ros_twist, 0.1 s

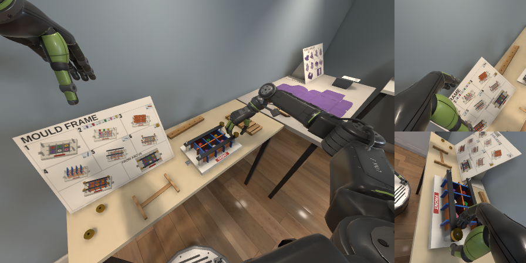R 515 -351 89, -2 0 -100, 18 98 0, 38, tips 15 20 125, 24 73 125, 7 74 125, -10 40 66, -21 39 60. L 443 126 424, 0 0 -100, -100 0 0, 96, tips 15 12 123, 21 -106 124, 4 -106 125, -13 -107 122, -28 -104 102. Base. Camera 102 -26 550, 70 -21 -68, -29 -96 0

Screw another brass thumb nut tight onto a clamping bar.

right_twist: {linear: {x: -0.005, y: 0.004, z: -0.005}, angular: {x: -0.09, y: -0.05, z: 0.01}}
right_gripper: {position: 0.032}
right_thumb: {thumb_x: -0.001, thumb_y: 0.049, thumb_z: 0.000}
right_index: {index_x: 0.001, index_y: -0.058, index_z: 0.001}
right_middle: {middle_x: 0.000, middle_y: -0.050, middle_z: 0.000}
right_ring: {ring_x: 0.000, ring_y: 0.000, ring_z: 0.000}
right_little: {little_x: 0.000, little_y: 0.000, little_z: 0.000}
left_twist: {linear: {x: 0.000, y: 0.000, z: 0.000}, angular: {x: 0.00, y: 0.00, z: 0.00}}
left_gripper: {position: 0.096}
left_thumb: {thumb_x: 0.000, thumb_y: 0.000, thumb_z: 0.000}
left_index: {index_x: 0.000, index_y: 0.000, index_z: 0.000}
left_middle: {middle_x: 0.000, middle_y: 0.000, middle_z: 0.000}
left_ring: {ring_x: 0.000, ring_y: 0.000, ring_z: 0.000}
left_little: {little_x: 0.000, little_y: 0.000, little_z: 0.000}
cmd_vel: {linear: {x: 0.000, y: 0.000}, angular: {z: 0.00}}
